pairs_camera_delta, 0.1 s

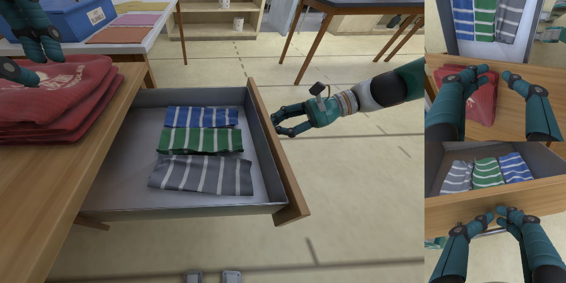R 183 -45 423, -82 28 51, 12 -78 62, 2, tips 0 -11 145, 12 9 146, -12 9 147. L -200 -90 157, -1 44 90, 4 90 -44, 23, tips 0 20 146, 12 -19 147, -12 -19 147. Base. Head 0 52. Camera 1038, 0 -62 -79

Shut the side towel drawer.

R: position x=-10 y=+0 z=-1 rotation rx=+0.0 ry=-0.1 rz=-0.1 grip=+1 thumb thumb_x=+0 thumb_y=+0 thumb_z=+0 index index_x=+0 index_y=+2 index_z=+1 middle middle_x=+0 middle_y=+0 middle_z=+0 | L: position x=+0 y=+0 z=+0 grip=+1 thumb thumb_x=+0 thumb_y=+1 thumb_z=-1 index index_x=+0 index_y=+0 index_z=+0 middle middle_x=+0 middle_y=+0 middle_z=+0 | base forward=+0 left=+0 turn_left=+0.0 | head pan=+0.0 tilt=-0.1
